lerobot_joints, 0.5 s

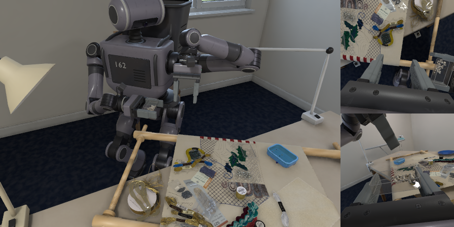R joints 37 -11 -47 93 -103 48 -41, 353 234 177, -9 100 0, 100 9 0, 75. L joints -30 104 67 127 -75 100 58, 342 343 239, 34 6 -94, 17 -99 0, 60. Torso joints 213. Camera 999 530 628, -78 -29 -55, -35 94 0
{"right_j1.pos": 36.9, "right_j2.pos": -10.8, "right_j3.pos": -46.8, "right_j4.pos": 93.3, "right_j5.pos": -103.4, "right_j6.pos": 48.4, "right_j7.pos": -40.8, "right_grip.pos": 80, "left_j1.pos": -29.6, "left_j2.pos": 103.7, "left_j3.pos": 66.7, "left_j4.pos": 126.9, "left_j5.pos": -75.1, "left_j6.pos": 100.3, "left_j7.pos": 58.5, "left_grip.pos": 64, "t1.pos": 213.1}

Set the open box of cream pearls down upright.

{"right_j1.pos": 37.0, "right_j2.pos": -10.8, "right_j3.pos": -46.8, "right_j4.pos": 93.3, "right_j5.pos": -103.5, "right_j6.pos": 48.4, "right_j7.pos": -40.6, "right_grip.pos": 69, "left_j1.pos": -33.0, "left_j2.pos": 126.3, "left_j3.pos": 69.7, "left_j4.pos": 126.4, "left_j5.pos": -67.7, "left_j6.pos": 87.6, "left_j7.pos": 73.4, "left_grip.pos": 64, "t1.pos": 212.3}
